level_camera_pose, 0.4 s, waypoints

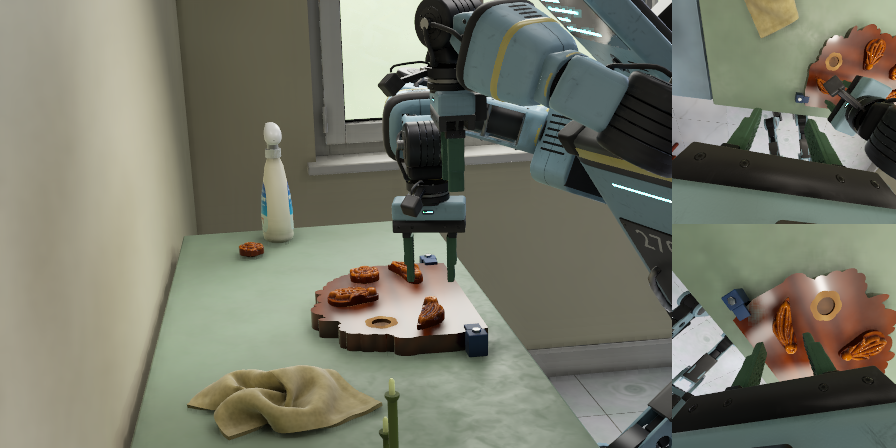R 128 461 1349, 1 100 1, -99 1 17, 52. L 147 273 1202, 1 100 1, 0 -1 100, 60. Base. Camera 568, -1 27 96, 100 5 0
R532615587501600501401501517052 L537568551501600501500499600060 B500500500

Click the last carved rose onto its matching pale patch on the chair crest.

L536568551501600501500499600060 B502499503
